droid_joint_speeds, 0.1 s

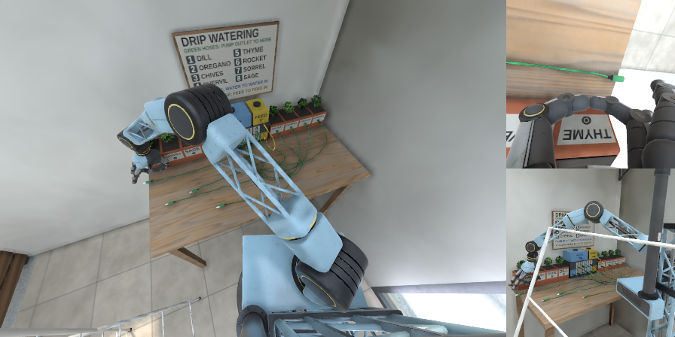R joints -46 54 15 73 -16 44 -49, 561 713 858, 9 16 -98, -41 91 11, 0, tips 0 -13 157, 30 108 169, 0 6 159, -30 108 169. Torso joints 463. Base. Head -2 54. Camera 14 202 1605, 59 -2 -81, -3 -100 0

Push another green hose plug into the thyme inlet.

[0.00, 0.00, 0.00, 0.02, 0.07, 0.09, 0.10, 1.00, 0.000, -0.034, 0.017, 0.000, -0.043, 0.029, 0.000, 0.051, 0.035, 0.000, -0.043, 0.029, 0.000, 0.000, 0.000, 0.00, 0.00, 0.00]
